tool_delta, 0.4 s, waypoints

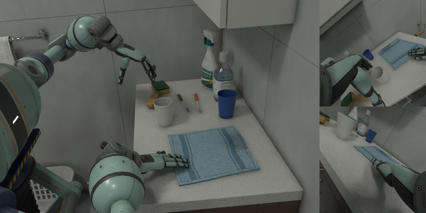R -59 644 684, 9 98 16, 89 -16 43, 31, tips 56 104 74, 27 145 95, 4 156 99, -17 147 96. L -113 417 949, -1 100 0, -100 -1 -5, 96, tips 15 12 123, 21 -106 124, 4 -106 125, -13 -107 122. Camera 1479, -4 49 87, 100 7 0

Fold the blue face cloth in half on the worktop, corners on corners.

R498446494502500500501t500500500i500500500m500501496r500497504 L500500500
